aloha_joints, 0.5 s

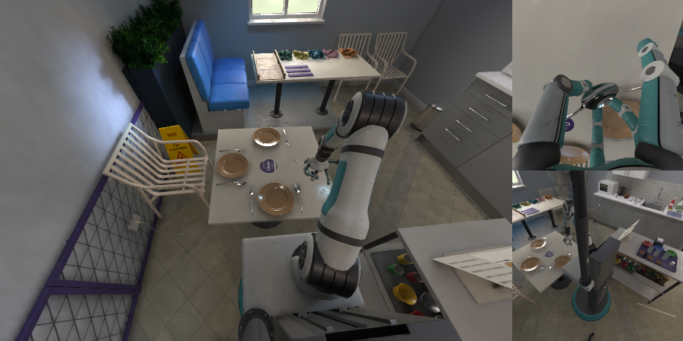R joints 22 43 105 0 32 -143, 542 -196 139, 0 0 -100, -50 87 0, 38, tips 0 -27 147, 89 -29 145, 16 22 146, -16 22 147, -89 -29 145. Torso joints 751. Base. Head -5 54. Camera 15 178 947, 58 -5 -81, -9 -100 0
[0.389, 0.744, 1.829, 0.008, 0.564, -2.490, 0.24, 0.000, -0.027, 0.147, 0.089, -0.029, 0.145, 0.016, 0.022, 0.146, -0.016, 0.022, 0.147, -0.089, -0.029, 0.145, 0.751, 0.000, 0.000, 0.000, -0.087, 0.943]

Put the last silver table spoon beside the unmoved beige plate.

[0.389, 0.743, 1.830, 0.008, 0.564, -2.490, 0.15, 0.000, -0.020, 0.144, 0.090, -0.029, 0.144, 0.013, 0.017, 0.144, -0.015, 0.017, 0.145, -0.089, -0.029, 0.145, 0.751, 0.097, 0.114, -0.176, -0.088, 0.942]
